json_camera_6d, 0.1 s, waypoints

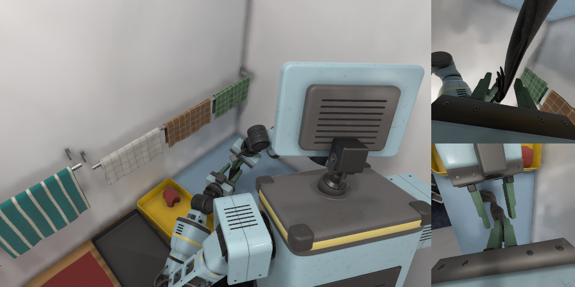R 85 86 1101, -31 51 80, -76 -64 12, 6. L 76 108 1115, 59 -56 59, -81 -42 41, 48. Base. Camera 1099, 2 -72 -70
{"right": {"position": [0.085, 0.086, 1.101], "rotation": [-0.574, 0.572, -0.585, -0.758, -0.642, 0.117], "gripper": 0.006}, "left": {"position": [0.076, 0.108, 1.115], "rotation": [-0.015, 0.716, 0.698, -0.809, -0.419, 0.412], "gripper": 0.048}, "base": [0.000, 0.000, 0.000]}

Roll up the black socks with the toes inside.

{"right": {"position": [0.084, 0.086, 1.102], "rotation": [-0.576, 0.573, -0.583, -0.758, -0.641, 0.119], "gripper": 0.005}, "left": {"position": [0.076, 0.107, 1.115], "rotation": [-0.020, 0.720, 0.694, -0.810, -0.419, 0.410], "gripper": 0.048}, "base": [0.000, 0.000, 0.000]}
